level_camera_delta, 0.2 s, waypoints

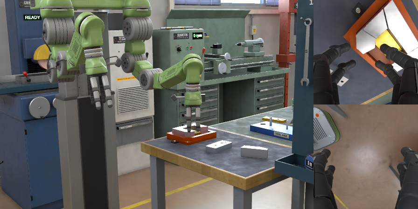R -192 244 1328, 10 99 -4, 26 -7 -96, 126, tips 18 -74 147, 18 74 147, -18 74 147, -18 -74 147. L 142 410 1625, 1 100 0, 11 0 99, 54, tips 18 34 147, 18 -36 147, -18 -27 146, -18 28 146. Base. Camera 476, -1 19 98, 100 3 0

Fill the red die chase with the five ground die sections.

R500500500 L531482475499505490488t500495500i500507500m500499501r500500501 B500500500
